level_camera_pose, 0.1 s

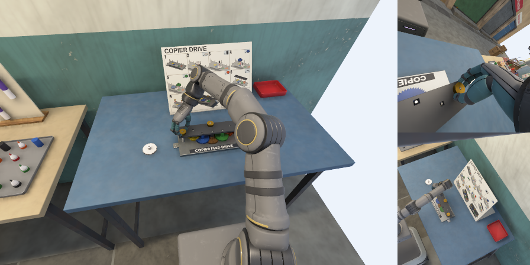R -63 499 480, -1 100 0, -76 0 -65, 23, tips 11 21 105, 20 57 105, 6 57 106. Base. Head -9 47. Camera 574, 0 73 69, 100 0 0
R484625370499600500424500435023t500500500i500500500m500500500 B500500500 E500500

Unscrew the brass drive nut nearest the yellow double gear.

R485625370500600500404500471026t500498500i500503500m500502500
